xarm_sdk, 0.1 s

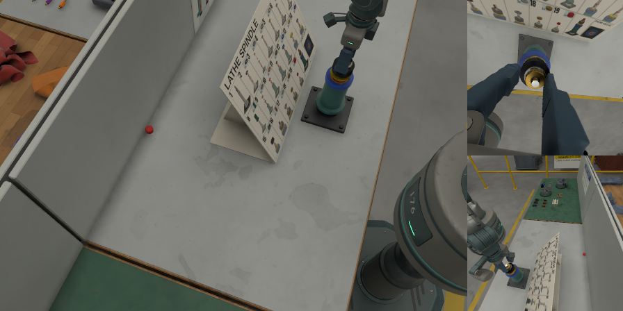R 295 -425 250, -5 -12 -99, -41 -90 13, 44. Base. Camera 591 341 1116, 0 -46 -89, -100 -2 1
arm.set_servo_cartesian([294.6, -424.6, 249.5, 172.7, 0.1, -24.5])
arm.set_gripper_position(413)
base.move(0.0, 0.0, 0.0)

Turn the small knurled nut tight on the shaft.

arm.set_servo_cartesian([293.6, -426.3, 250.2, 172.8, 0.2, -24.6])
base.move(0.1, -0.2, 0.0)
